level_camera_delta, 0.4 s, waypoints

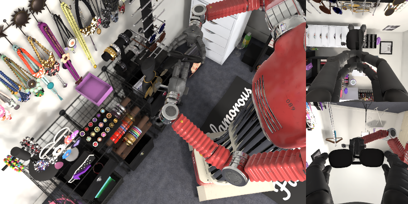R 92 941 654, -30 0 -95, 95 0 -30, 126, tips 18 -77 144, 18 75 146, -18 75 146, -18 -77 145. L 75 939 602, 29 0 96, 0 -100 0, 0, tips 18 4 145, 18 -6 145, -18 -5 145, -18 5 145. Camera 2089, -5 91 42, 100 6 0

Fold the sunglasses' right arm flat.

R502500489500499500495t500529506i500458506m500458506r500543508 L500499521500500500500t500479487i500533479m500531479r500468479
